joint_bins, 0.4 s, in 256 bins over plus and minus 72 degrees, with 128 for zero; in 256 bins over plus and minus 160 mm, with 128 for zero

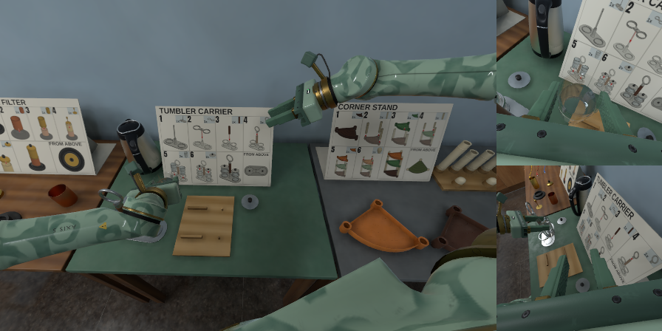R joints 115 72 -126 108 -53 31 -61, 503 -260 1140, 46 68 -57, 83 -56 0, 33. L joints 75 25 -109 102 28 -79 -56, 537 55 977, 82 -14 -56, -17 -99 1, 57. Torso joints 430. Base. Camera 110 -30 1465, 61 -25 -75, -38 -92 0

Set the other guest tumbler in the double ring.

128 128 128 128 128 128 128 76 110 125 137 124 137 88 158 123 127 128 128 128
